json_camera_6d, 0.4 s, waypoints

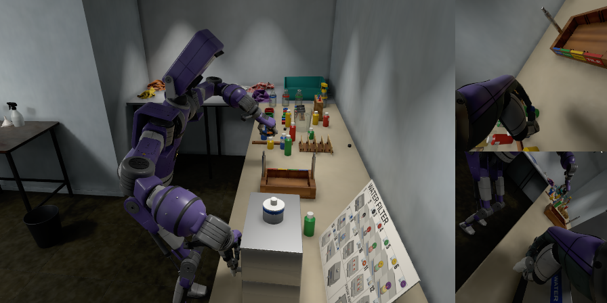R 16 333 969, 25 89 39, 16 -43 89, 23, tips 14 27 124, 24 66 125, 6 64 125, -11 43 55. L 218 -82 1700, 14 73 67, -94 -11 32, 5, tips 18 -32 106, 18 -61 108, 6 -44 68, -10 -41 60. Base. Camera 818, -4 -90 -43
{"right": {"position": [0.016, 0.333, 0.969], "rotation": [-0.954, 0.159, 0.255, 0.165, -0.433, 0.886], "gripper": 0.023, "thumb": [0.014, 0.027, 0.124], "index": [0.024, 0.066, 0.125], "middle": [0.006, 0.064, 0.125], "ring": [-0.011, 0.043, 0.055]}, "left": {"position": [0.218, -0.082, 1.700], "rotation": [-0.302, 0.680, -0.668, -0.943, -0.108, 0.316], "gripper": 0.005, "thumb": [0.018, -0.032, 0.106], "index": [0.018, -0.061, 0.108], "middle": [0.006, -0.044, 0.068], "ring": [-0.010, -0.041, 0.060]}, "base": [0.000, 0.000, 0.000]}

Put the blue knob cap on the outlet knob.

{"right": {"position": [0.017, 0.340, 0.973], "rotation": [-0.954, 0.159, 0.255, 0.165, -0.433, 0.886], "gripper": 0.005, "thumb": [0.018, 0.067, 0.106], "index": [0.022, 0.047, 0.119], "middle": [0.005, 0.045, 0.116], "ring": [-0.010, 0.042, 0.056]}, "left": {"position": [0.218, -0.082, 1.700], "rotation": [-0.302, 0.680, -0.668, -0.943, -0.108, 0.316], "gripper": 0.003, "thumb": [0.018, -0.033, 0.106], "index": [0.018, -0.059, 0.107], "middle": [0.006, -0.044, 0.067], "ring": [-0.010, -0.041, 0.060]}, "base": [0.000, 0.000, 0.000]}
